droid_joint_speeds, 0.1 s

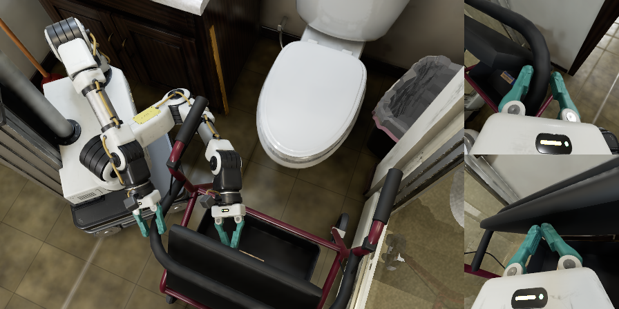R joints -32 105 -112 121 -120 -42 47, 308 -525 749, -28 -94 -18, -90 32 -29, 0. L joints -73 25 7 87 -144 -13 -67, 143 -427 741, -1 -85 -53, -91 23 -34, 27. Torso joints 255. Camera 298 -684 1687, 9 37 -93, 94 -33 -4

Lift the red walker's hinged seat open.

[0.10, 0.03, -0.04, -0.07, -0.03, -0.05, 0.12, 0.99, 0.00, 0.00, 0.00, 0.00, 0.00, 0.00, 0.00, 1.00, 0.000]
